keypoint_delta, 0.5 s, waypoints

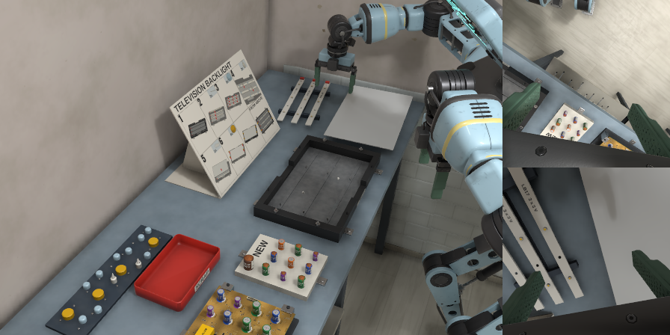R 289 903 1726, 1 100 1, 90 0 -44, 110. L 384 709 956, 2 100 2, -4 2 -100, 110. Base. Camera 1025, 0 59 81, 100 -1 0

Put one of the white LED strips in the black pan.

R500499500500500500500500500 L500500499 B519447570
